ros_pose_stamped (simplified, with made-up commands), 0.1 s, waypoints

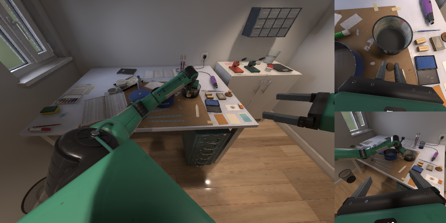R 553 -14 362, 15 89 -42, 99 -12 10, 110. L 775 426 131, 50 22 -84, 40 -92 0, 23. Camera 117 57 595, 54 49 -69, 67 -74 0
right_pose: {position: {x: 0.5529, y: -0.0142, z: 0.3620}, orientation: {x: -0.612, y: -0.581, z: -0.429, w: 0.323}}
right_gripper: {position: 0.1100}
left_pose: {position: {x: 0.7746, y: 0.4261, z: 0.1308}, orientation: {x: -0.938, y: -0.197, z: -0.279, w: 0.060}}
left_gripper: {position: 0.0229}

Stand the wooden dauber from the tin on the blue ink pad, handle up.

right_pose: {position: {x: 0.5530, y: -0.0135, z: 0.3617}, orientation: {x: -0.612, y: -0.581, z: -0.429, w: 0.323}}
left_pose: {position: {x: 0.8547, y: 0.3236, z: 0.1008}, orientation: {x: -0.946, y: -0.153, z: -0.283, w: 0.044}}
left_gripper: {position: 0.0207}
